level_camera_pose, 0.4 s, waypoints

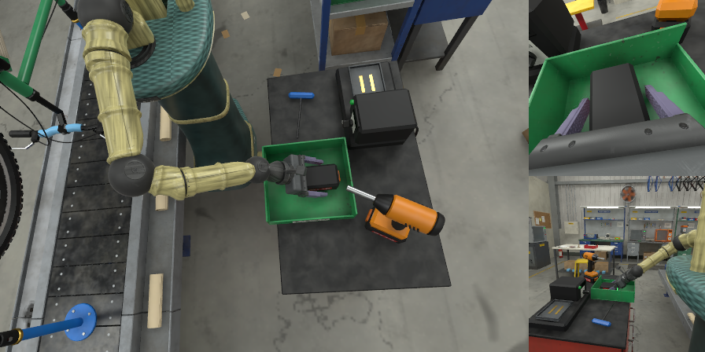R 50 884 274, 80 59 4, 6 0 -100, 96. Camera 870, -13 94 31, 99 14 0
R513721318580559504506500400096

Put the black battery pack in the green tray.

R508704318
